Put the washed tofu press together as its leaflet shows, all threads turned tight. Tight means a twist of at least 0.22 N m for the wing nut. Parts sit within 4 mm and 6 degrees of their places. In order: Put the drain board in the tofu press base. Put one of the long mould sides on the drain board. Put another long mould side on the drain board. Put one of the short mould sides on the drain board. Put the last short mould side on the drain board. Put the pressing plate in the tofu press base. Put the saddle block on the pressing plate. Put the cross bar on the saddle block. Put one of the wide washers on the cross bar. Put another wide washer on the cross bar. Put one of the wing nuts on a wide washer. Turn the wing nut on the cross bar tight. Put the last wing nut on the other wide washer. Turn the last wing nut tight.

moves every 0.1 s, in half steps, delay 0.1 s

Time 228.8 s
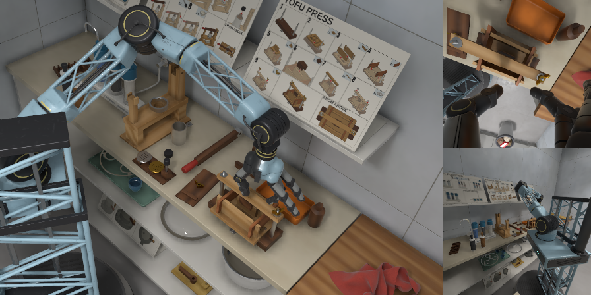C544 R554802510504600499592496460053t500460676i530625656m500537678r470624658e463708575

R426496590496522493500r500501499e404482585
R426500587496520493500e403490581
R427502588496518496500e402494577
R424502588496516496500e402500571
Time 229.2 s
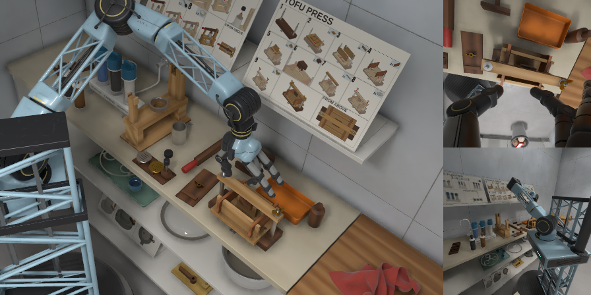C544 R540802527509599495584490447053t500460676i530625657m500537678r470625656e444704592

R424504588496514496500e399502568
R424508586497514497500e399506563
R423510584497512497500e399510557
R423516581496510499500e401516553
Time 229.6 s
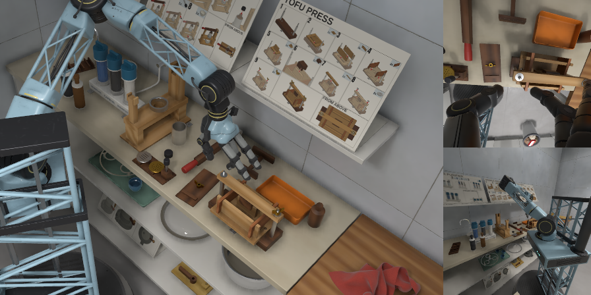C544 R525803545512599492578486439053t500460676i530625657m500537678r470625657e423704606

R424524583496508499500e403522550
R429540576499506499500e412528544
R434556567500504500500e426532539
R443574556500502500500e446534533
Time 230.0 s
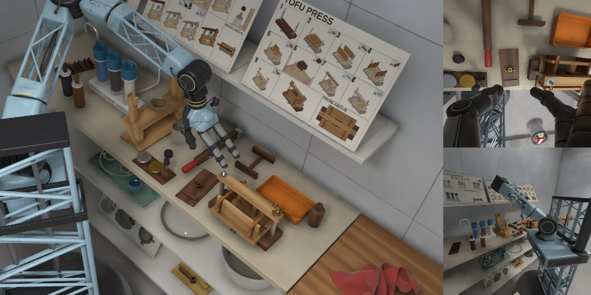C544 R510809560513598489574483435053t500460676i530625657m500537678r470625657e403708616

R457586545499502501500e467536529
R473590527e493536524
R489586511e514534517
R504574496e532528510
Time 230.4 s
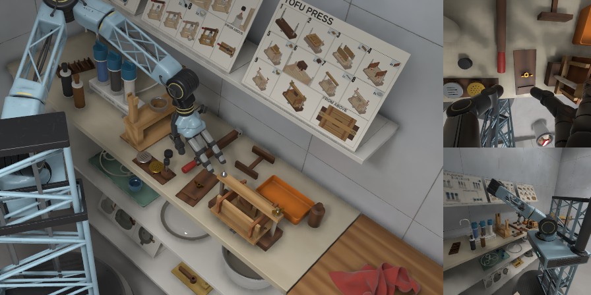C544 R502826568513598488573482434053t500460676i530625657m500537678r470625657e395715623

R519560482e547524505
R529546472e555520499
R533536468501500499500e555516496
R530530471e551514495
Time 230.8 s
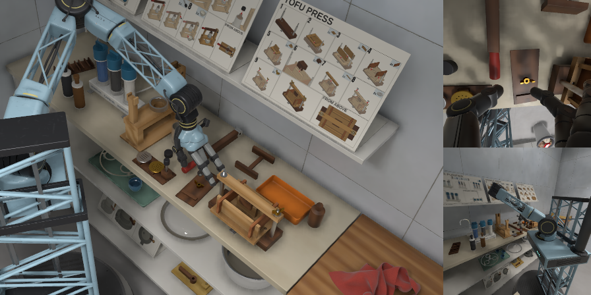C544 R506838564512599488573483434053t500460676i530625657m500537678r470625657e404721624

R527522476e542512495
R519514485
R509506492
hold
